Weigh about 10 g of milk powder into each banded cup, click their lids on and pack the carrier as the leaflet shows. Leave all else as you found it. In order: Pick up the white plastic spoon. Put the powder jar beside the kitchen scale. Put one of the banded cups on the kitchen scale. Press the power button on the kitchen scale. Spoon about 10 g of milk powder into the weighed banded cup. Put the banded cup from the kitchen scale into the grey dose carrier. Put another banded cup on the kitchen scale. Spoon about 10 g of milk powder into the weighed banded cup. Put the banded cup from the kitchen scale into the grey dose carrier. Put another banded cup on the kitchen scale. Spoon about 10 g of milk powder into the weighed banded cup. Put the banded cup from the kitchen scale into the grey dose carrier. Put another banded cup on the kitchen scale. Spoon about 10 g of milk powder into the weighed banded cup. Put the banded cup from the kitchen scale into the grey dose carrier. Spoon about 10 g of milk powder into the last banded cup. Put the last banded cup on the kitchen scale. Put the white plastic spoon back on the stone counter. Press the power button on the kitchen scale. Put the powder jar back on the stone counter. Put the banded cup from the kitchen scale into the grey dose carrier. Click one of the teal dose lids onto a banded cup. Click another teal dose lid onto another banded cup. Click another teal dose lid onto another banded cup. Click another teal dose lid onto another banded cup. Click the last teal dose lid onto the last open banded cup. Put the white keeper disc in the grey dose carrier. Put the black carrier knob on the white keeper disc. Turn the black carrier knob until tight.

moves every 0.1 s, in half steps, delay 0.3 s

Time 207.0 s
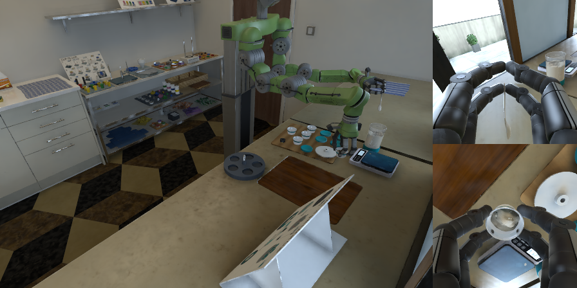C532 R632662486500600499496501600032t519476646i518524646m482524646r482476646e587607550 L725633592515500401405526485000t518507646i518494646m482493646r482508647e642630678

B499503493
B498504491
B498505490
B498505489
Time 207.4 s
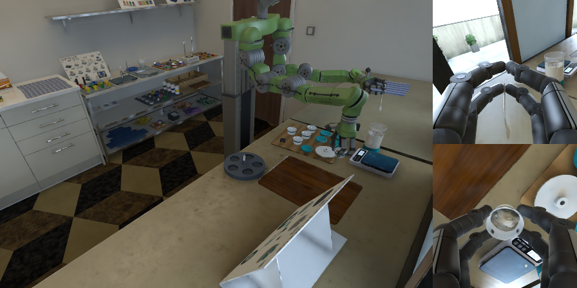C532 R630662486500600499498501600032t519476646i518524646m482524646r482476646e585607550 L725633591514500401404526486000t518507646i518494646m482493646r482508647e642630677

B497505488
B497506486
B497507485
B497507484
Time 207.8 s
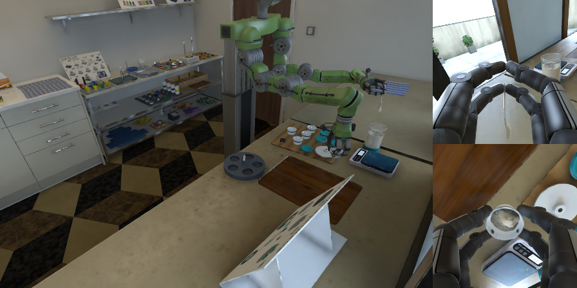C532 R623663486500600499502501600032t519476646i518524646m482524646r482476646e582607552 L722633587510500401404526490000t518507646i518494646m482493646r482508647e643630677

Ri501494498m501493498r501507498 B497507484
B497508483
B496508483
B496508482
